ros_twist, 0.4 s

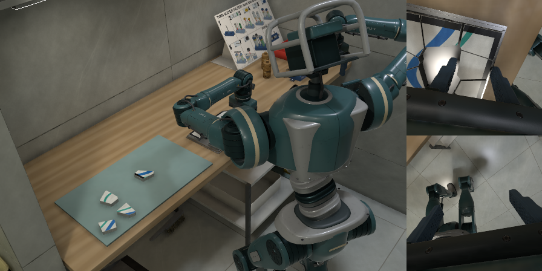R 293 -253 265, 0 0 -100, 0 -100 0, 110. L 469 10 27, 0 0 -100, -91 -42 0, 57. Base. Camera -832 646 1033, 76 -27 -59, -37 -93 -6

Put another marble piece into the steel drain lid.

right_twist: {linear: {x: 0.000, y: 0.000, z: 0.000}, angular: {x: 0.00, y: 0.00, z: 0.00}}
right_gripper: {position: 0.110}
left_twist: {linear: {x: -0.017, y: 0.052, z: 0.057}, angular: {x: 0.00, y: 0.00, z: 0.31}}
left_gripper: {position: 0.057}
cmd_vel: {linear: {x: 0.000, y: 0.000}, angular: {z: 0.000}}
